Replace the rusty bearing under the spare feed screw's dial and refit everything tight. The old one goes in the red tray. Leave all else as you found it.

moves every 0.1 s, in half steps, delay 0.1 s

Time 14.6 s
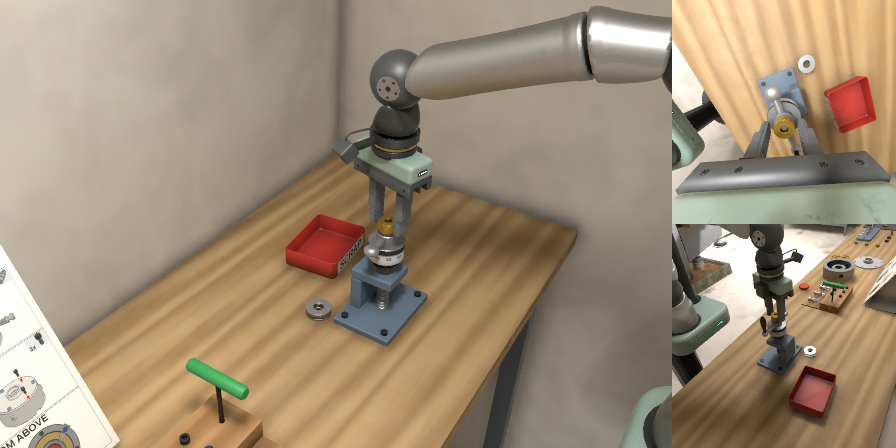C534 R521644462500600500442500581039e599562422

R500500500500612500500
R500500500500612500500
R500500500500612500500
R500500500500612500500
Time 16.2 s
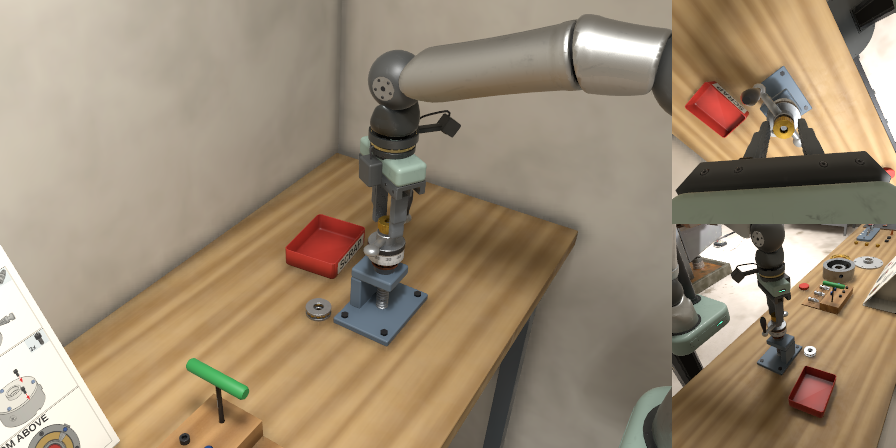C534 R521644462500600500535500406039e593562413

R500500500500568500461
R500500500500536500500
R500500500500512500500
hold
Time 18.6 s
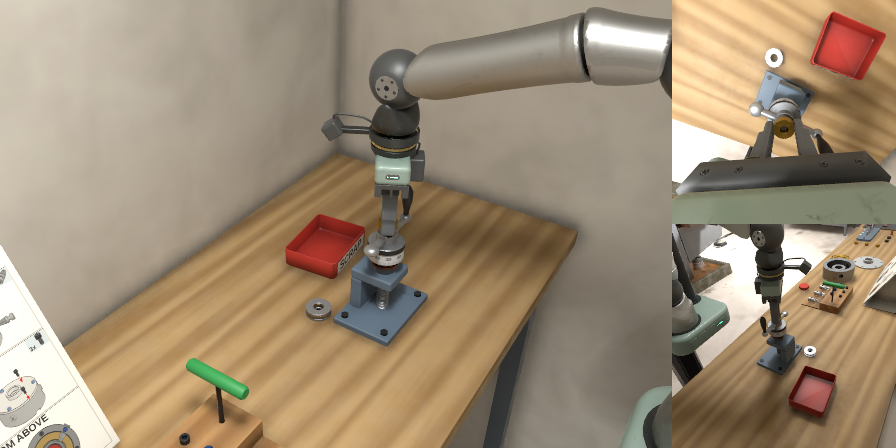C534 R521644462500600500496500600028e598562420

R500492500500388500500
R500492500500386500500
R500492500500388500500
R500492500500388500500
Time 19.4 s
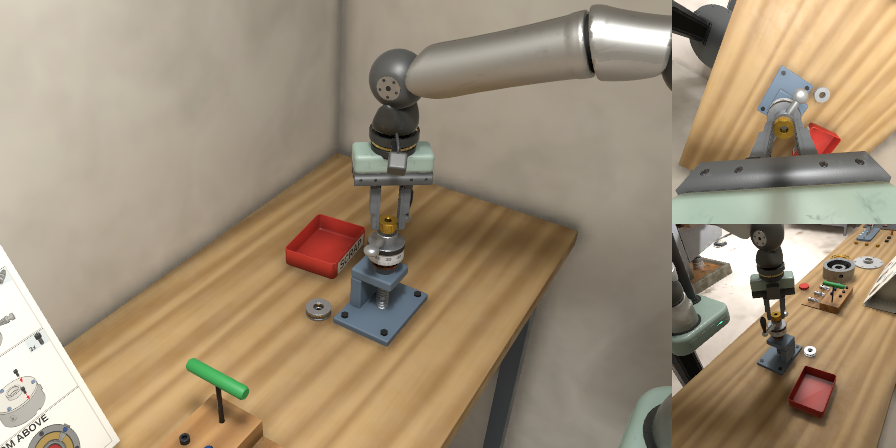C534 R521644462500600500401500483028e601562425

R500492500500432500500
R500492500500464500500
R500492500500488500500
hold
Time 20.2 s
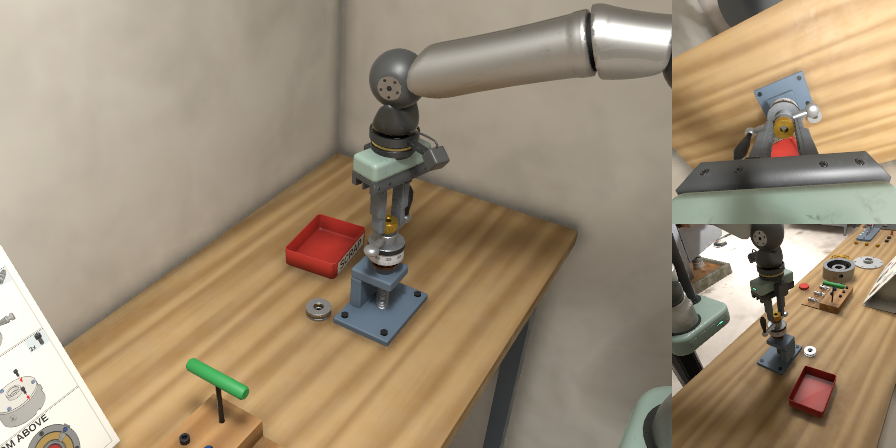C534 R521643462500600500424500435040e602562427

R502504499500554500500
R501502497500582500500
R499502498500602500500
R500500500500610500500
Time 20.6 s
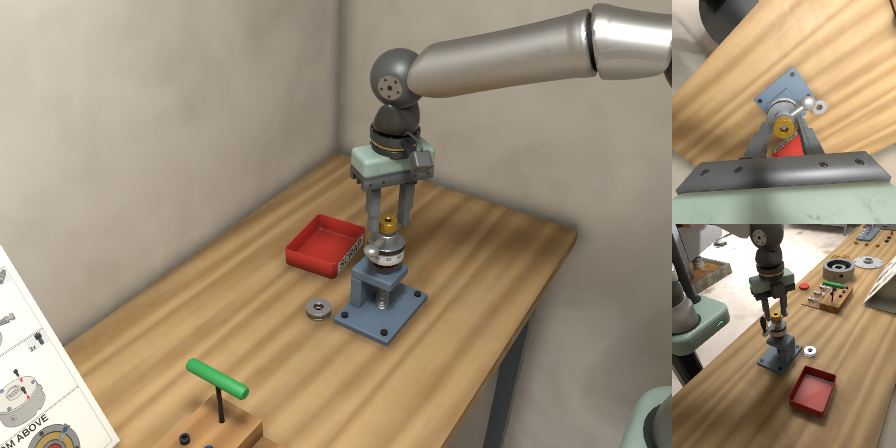C534 R521643462500600501405500469039e601562425

R500500500500612500500
R500500500498612501500
R500500500498612501500
R500500500500612500500
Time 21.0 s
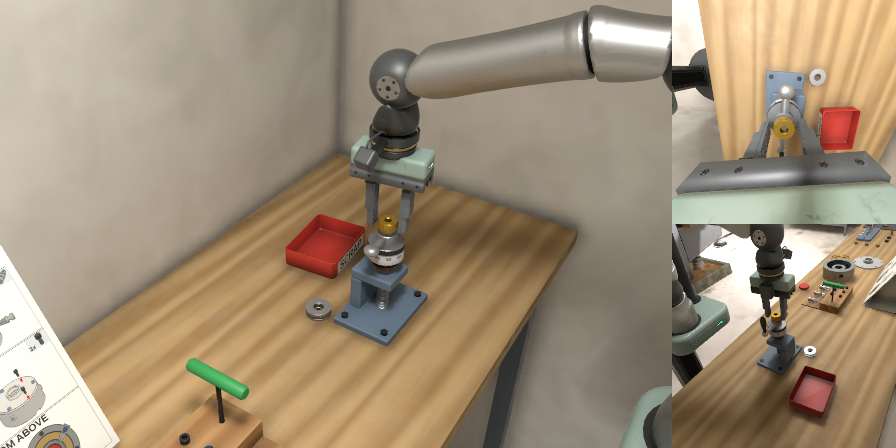C534 R521644462500600500413500550039e600562423

R500500500500612500500
R500500500500612500500
R500500500500612500500
R500500500500612500500
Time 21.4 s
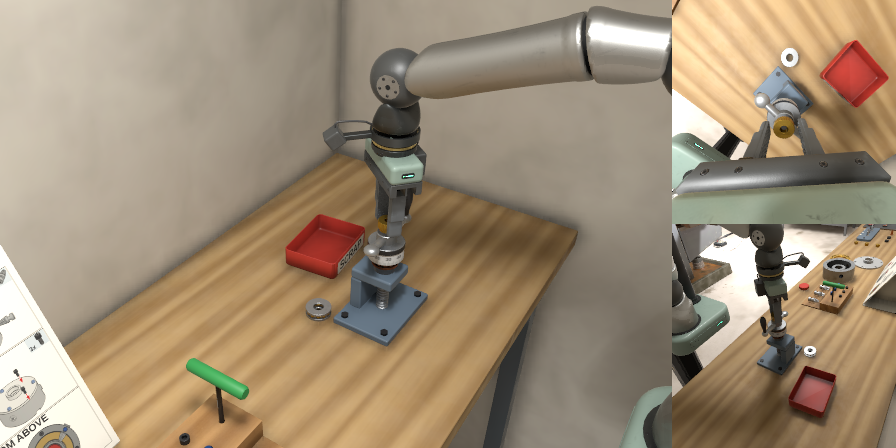C534 R521644462500600500481500598039e598562420

R500500500500612500500
R500500500500612500500
R500500500500612500500
R500500500500612500500
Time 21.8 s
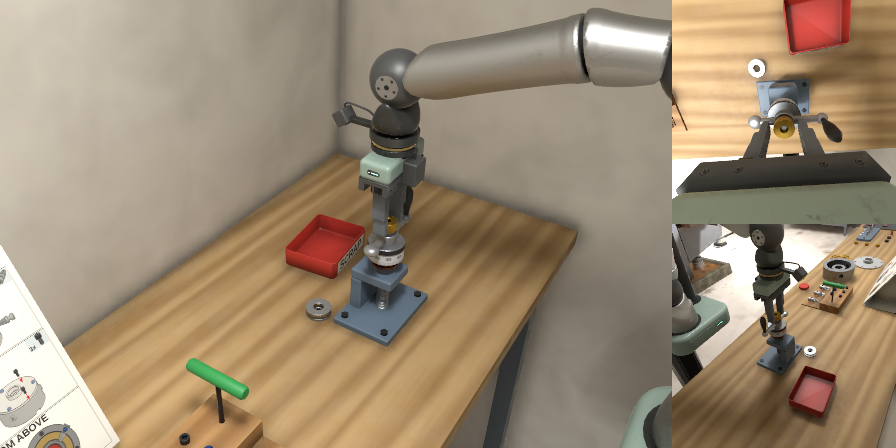C534 R521644462500600500561500579039e597562418

R500500500500612500500
R500500500500614500500
R500500500500612500500
R500500500501612502500
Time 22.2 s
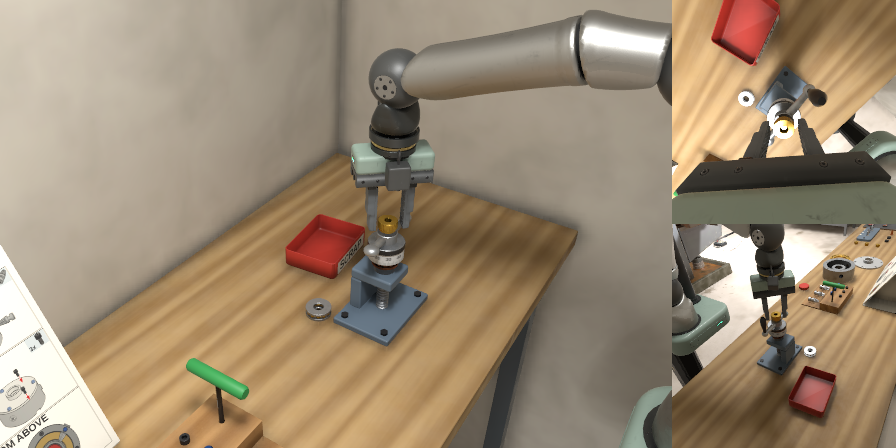C534 R521644462500600500600500506039e596562416

R500500500501612502500
R500500500500612500500
R500500500500612500500
R500500500500612500500
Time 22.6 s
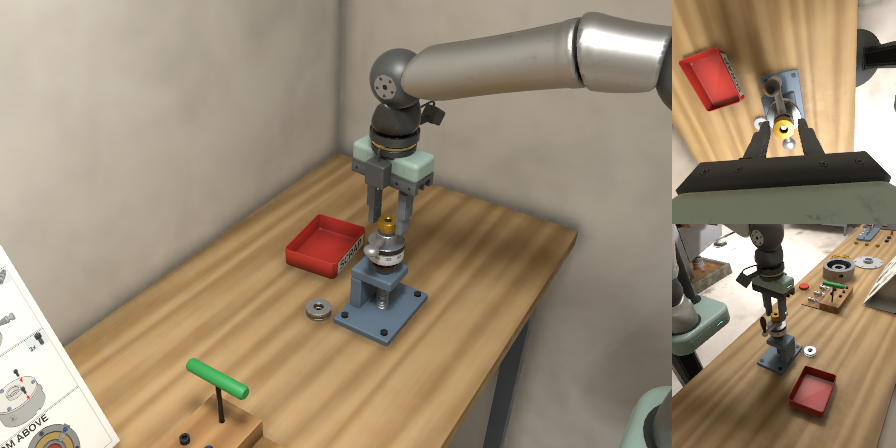C534 R521644462500600500570500429039e594562414

R499498498500608500500
R500500500500592500500
R500500500501568502461
R500500500501536502500
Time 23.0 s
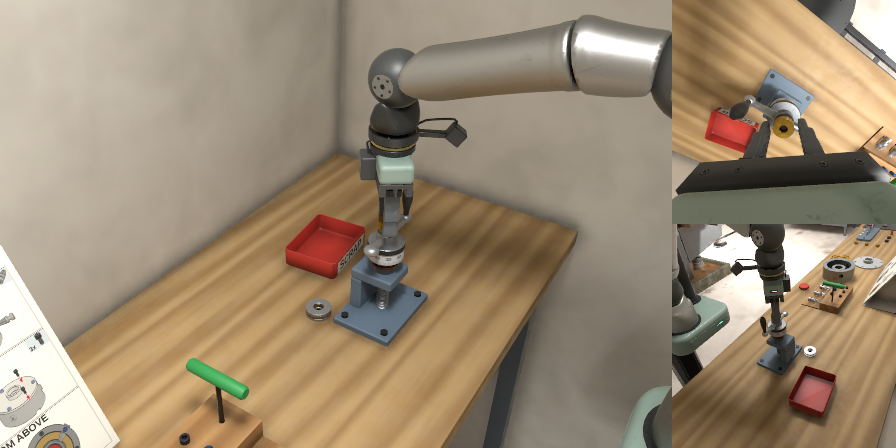C534 R521644462500600500499500400039e593562412

R500500500500512500500
hold
R500500500500496500500
R500498500500474500500
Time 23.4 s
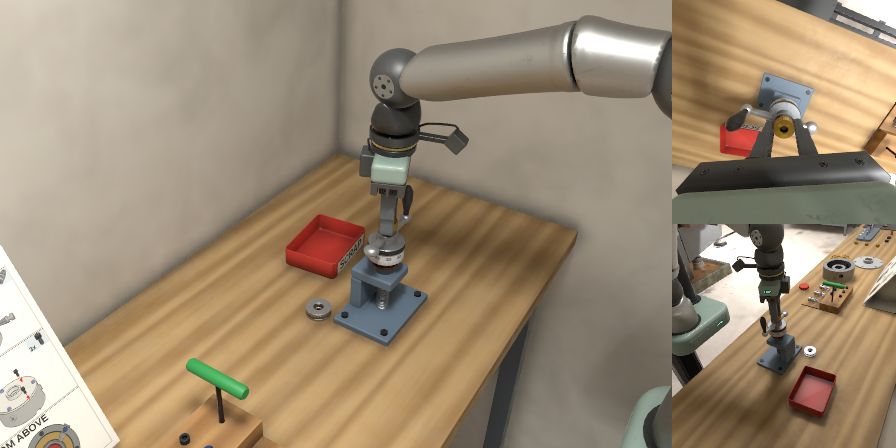C534 R521644462500600500482500402029e593562411

R500496500500446500500
R500496500500418500500
R500496500500398500500
R500496500500390500500
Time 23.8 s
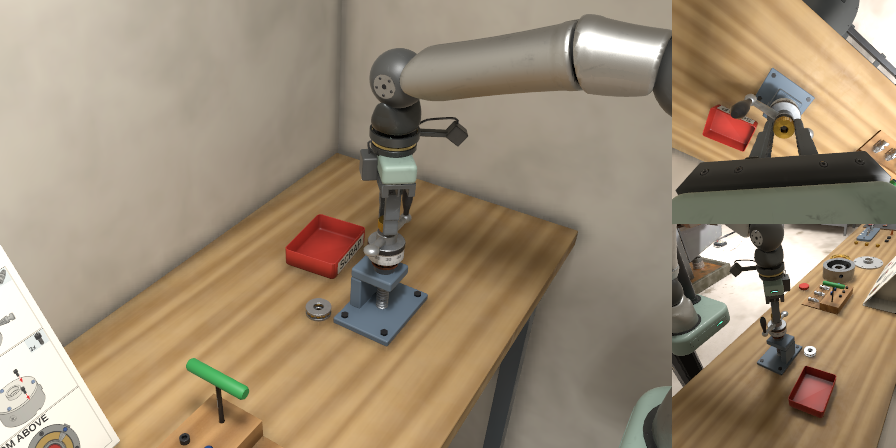C534 R521644462500600500520500402029e594562412

R500496500500388500500
R500496500500388500500
R500496500500386500500
R500496500500386500500
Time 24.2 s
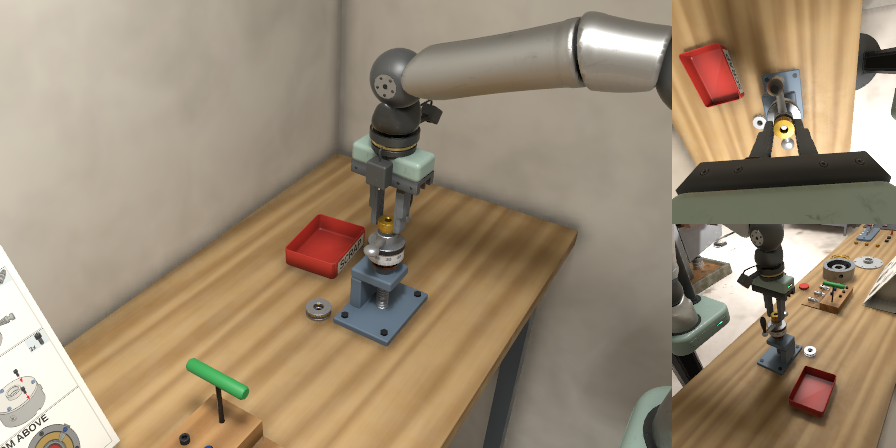C534 R521644462500600500586500450029e595562415

R500494500500388500500
R500494500502388499500
R500494500502388499500
R500494500500388500500
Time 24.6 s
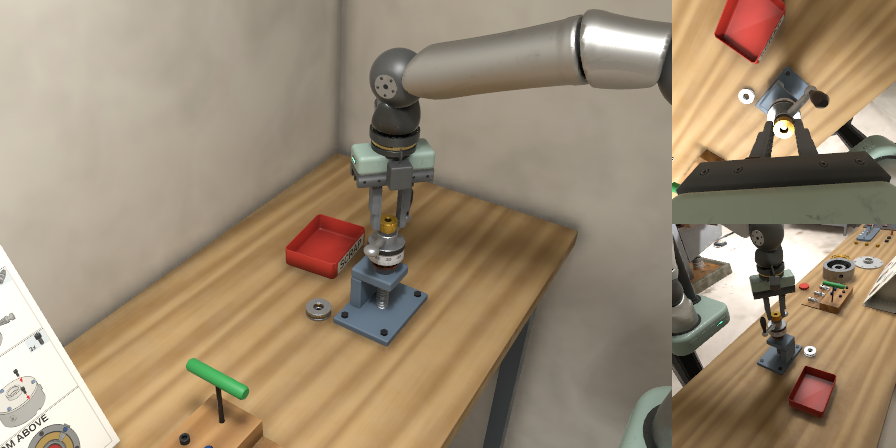C534 R521643462500600500595500532029e596562417

R500494500500388500500
R500494500500388500500
R500494500500386500500
R500494500500386500500
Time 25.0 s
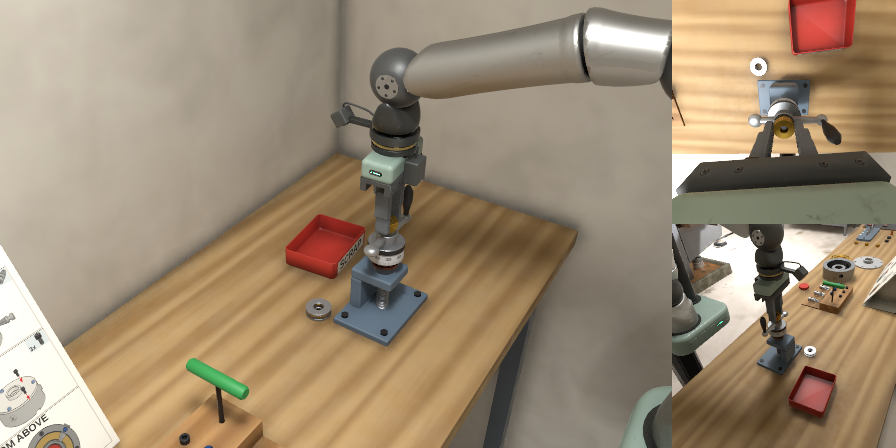C534 R521643462500600500538500592029e598562419

R500494500500388500500
R500494500500388500500
R500492500500388500500
R500492500502388499500
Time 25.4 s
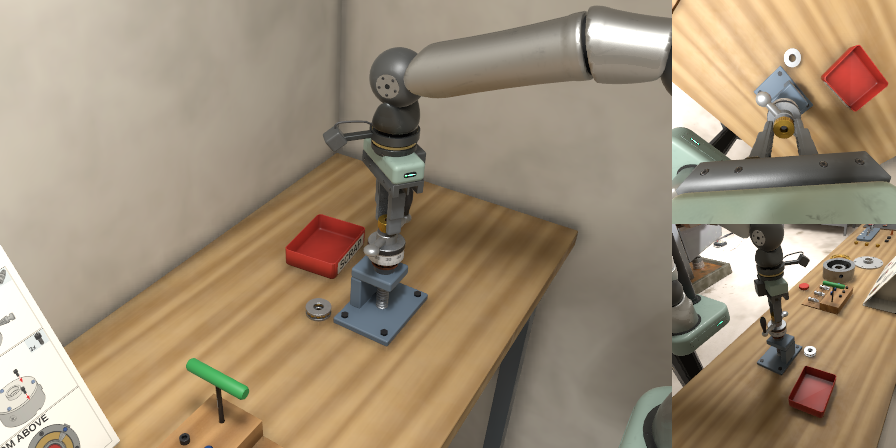C534 R521643462500600500455500589029e599562421

R500492500500388500500
R500492500500388500500
R500492500500388500500
R500492500500388500500
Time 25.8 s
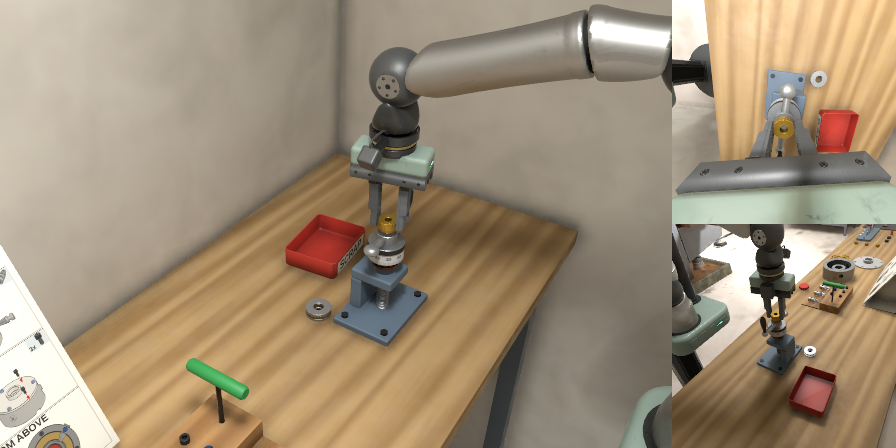C534 R521643462500600500403500525029e600562424

R500492500500390500500
R500492500500408500500
R500492500500432500500
R500492500500462500500
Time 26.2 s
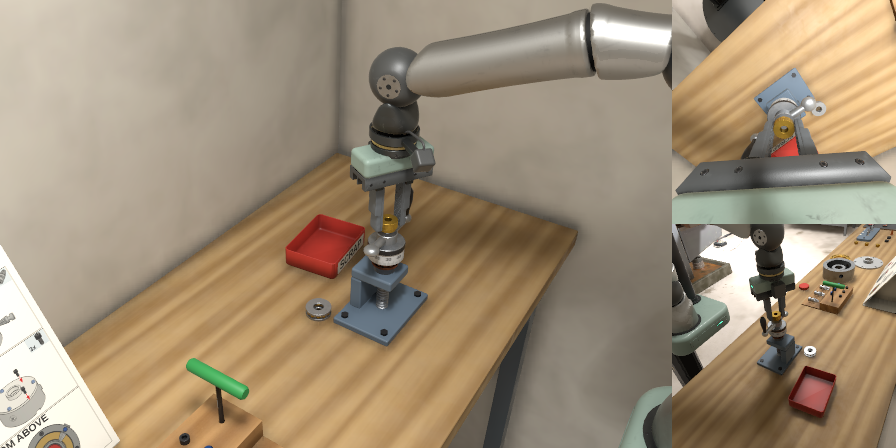C534 R521643462500600500414500449029e601562426

hold
hold
R500496500500500500510
R500498500500504500500
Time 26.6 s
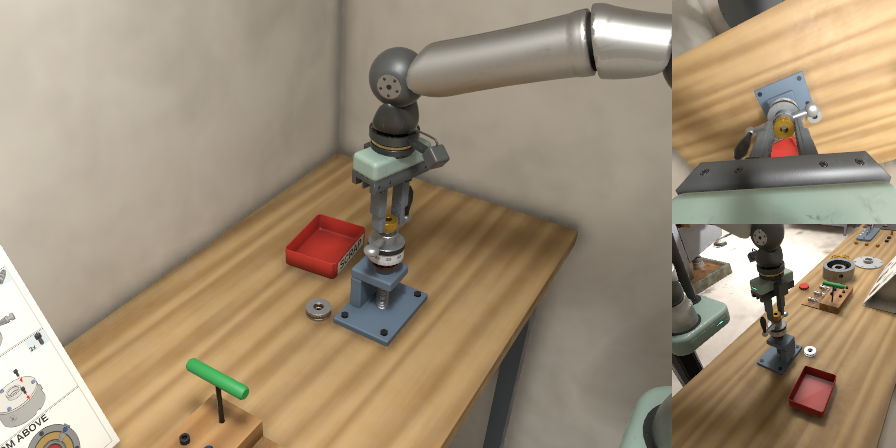C534 R521643462500600500424500435029e601562427

R502502499500526500500
R502504499500554500500
R501502497500582500500
R500502500500602500500
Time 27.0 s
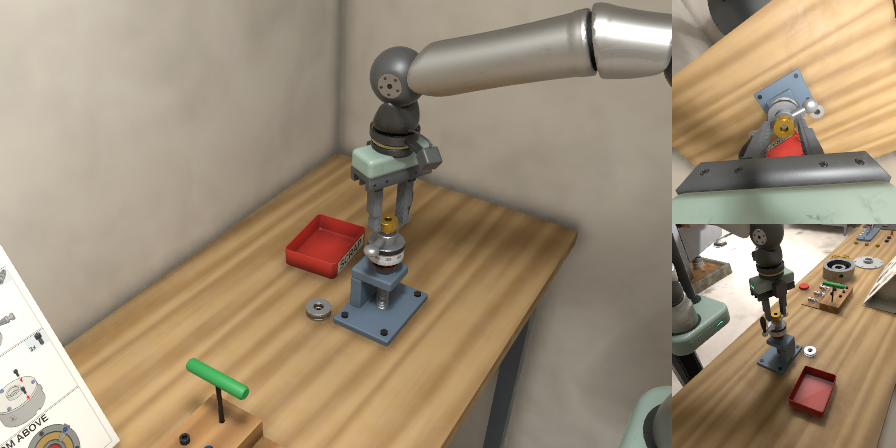C534 R521643462500600500412500452039e601562426

R500500500500610500500
R500500500500612500500
R500500500500612500500
R500500500500612500500
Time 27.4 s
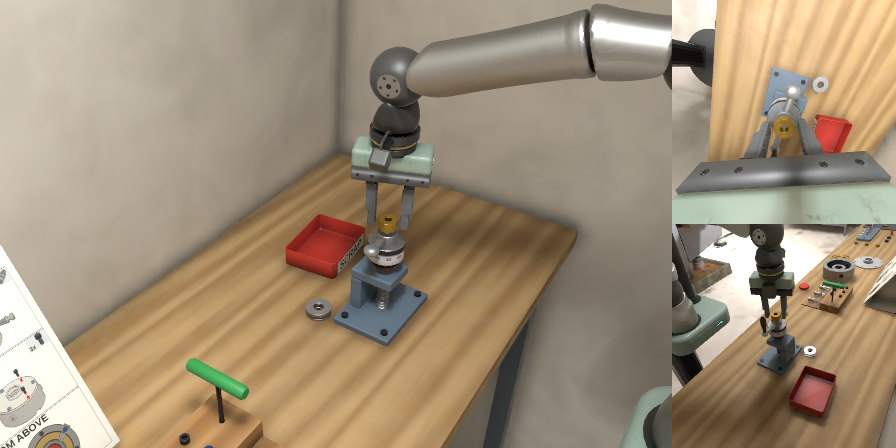C534 R521643462500600500405500531039e600562423

R500500500500612500500
R500500500500612500500
R500500500500614500500
R500500500500612500500
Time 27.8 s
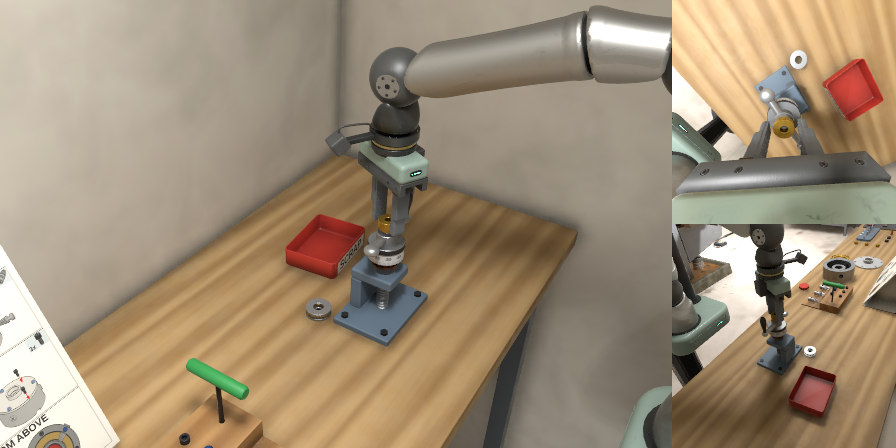C534 R521643462500600500460500592039e599562421

R500500500500612500500
R500500500500612500500
R500500500500612500500
R500500500500612500500
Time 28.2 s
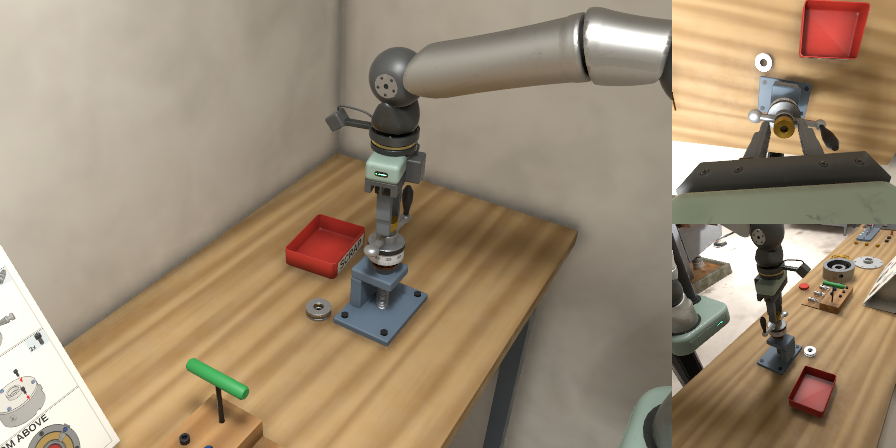C534 R521643462500600500543500590039e597562419

R500500500501612502500
R500500500501612502500
R500500500500612500500
R500500500500612500500
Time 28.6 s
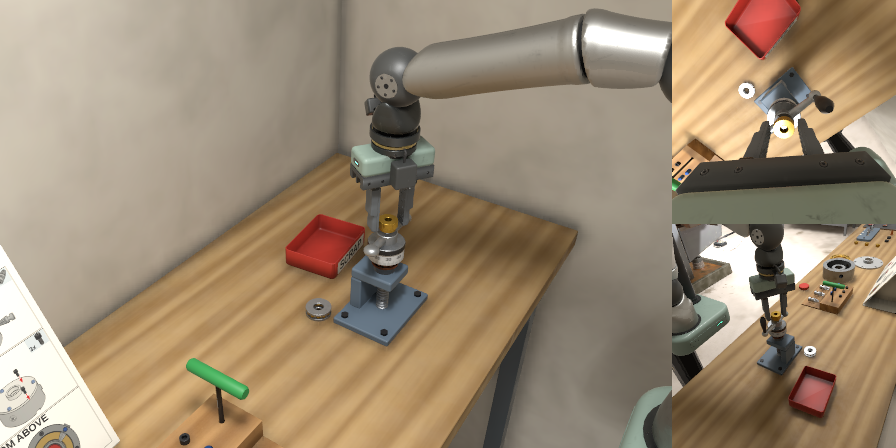C534 R521643462500600500596500527039e596562417

R500500500500612500500
R500500500500612500500
R500500500500614500500
R499500498501612502500
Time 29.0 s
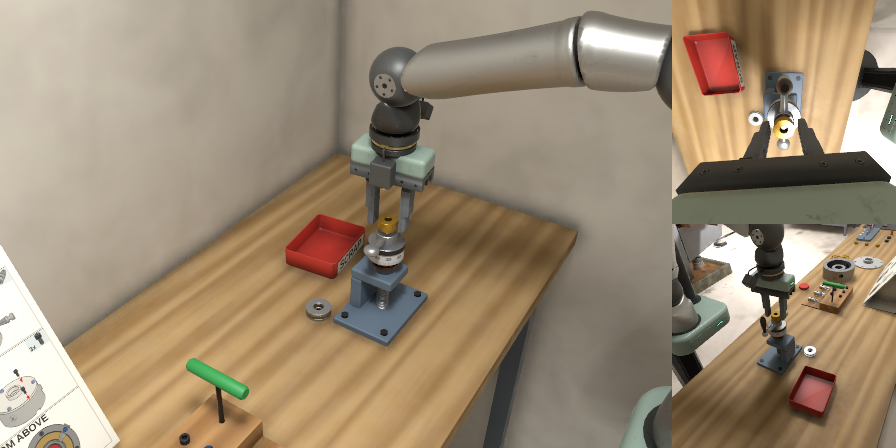C534 R521643462500600500584500445039e595562414

R500500500501612502500
R500500500500608500500
R500500500500590500500
R500500500500568500461
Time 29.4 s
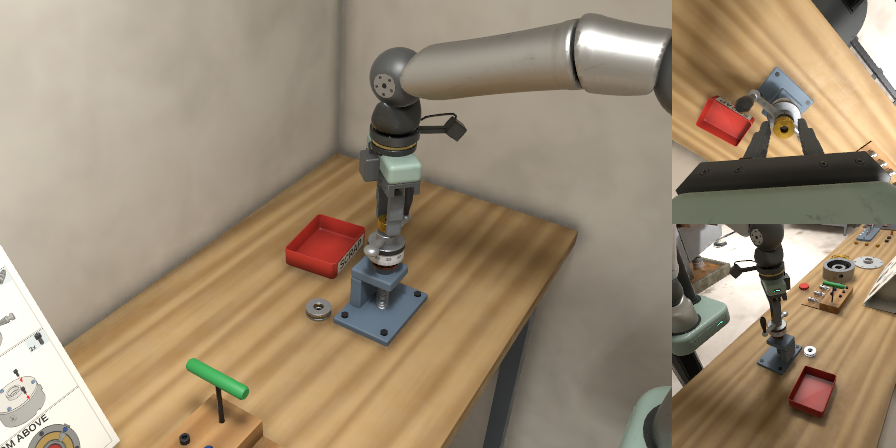C534 R521643462500600500515500401039e593562412

R500500500500538500500
R500500500500512500500
hold
R500500500500496500500
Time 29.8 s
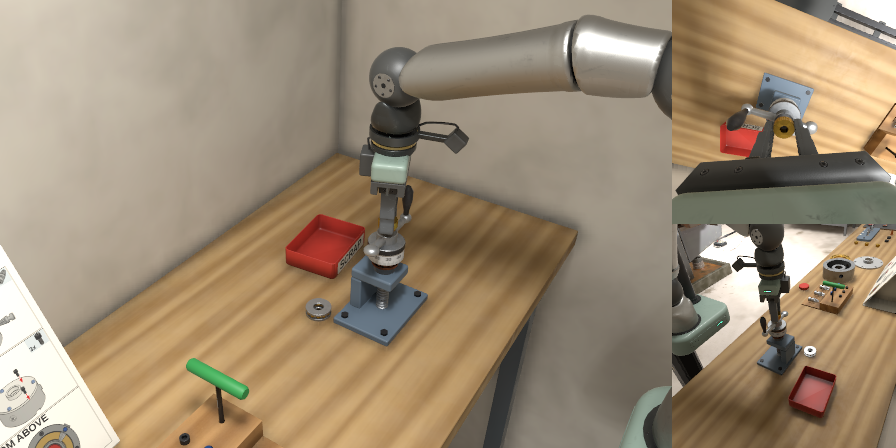C534 R521643462500600500482500402029e593562411

R500498500500474500500
R500496500500446500500
R500496500500418500500
R500496500500398500500
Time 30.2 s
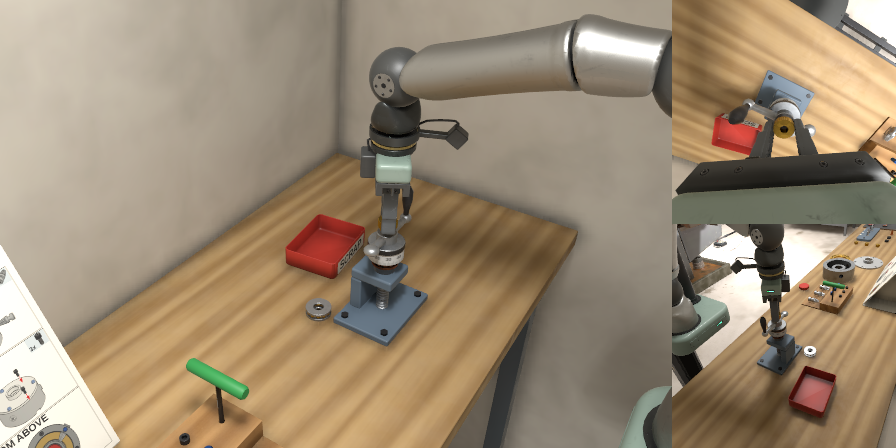C534 R521643462500600500503500400029e593562412

R500496500500390500500
R500496500500388500500
R500494500500386500500
R500494500500388500500
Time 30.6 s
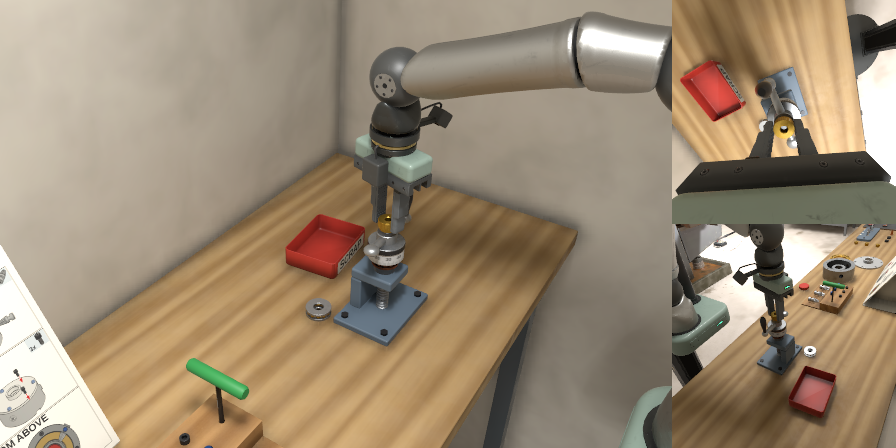C534 R521643462500600500574500433029e595562414

R500494500500388500500
R500494500500388500500
R500494500500388500500
R500494500500388500500
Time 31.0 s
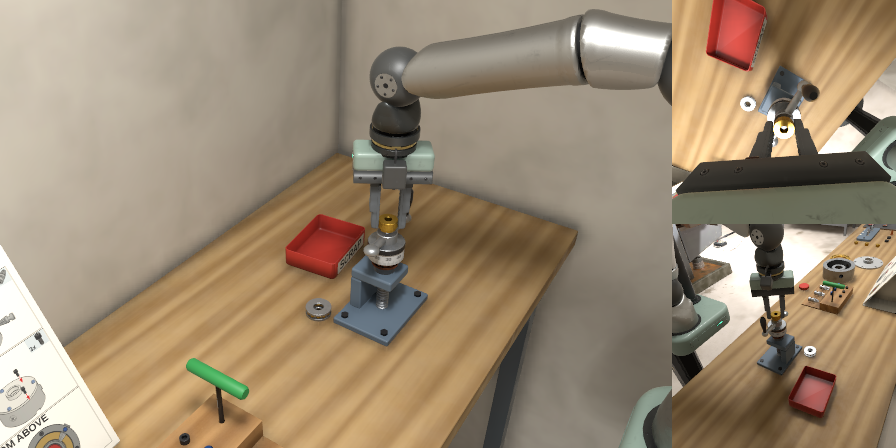C534 R521643462500600500599500511029e596562416

R500494500500386500500
R500494500500386500500
R500494500500388500500
R500494500502388499500
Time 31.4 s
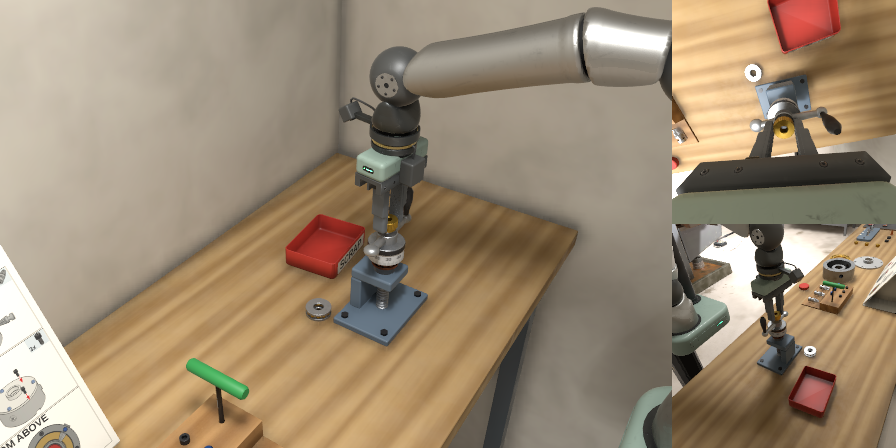C534 R521643462500600500556500583029e597562418

R500492500502388499500
R500492500500388500500
R500492500500388500500
R500492500500386500500
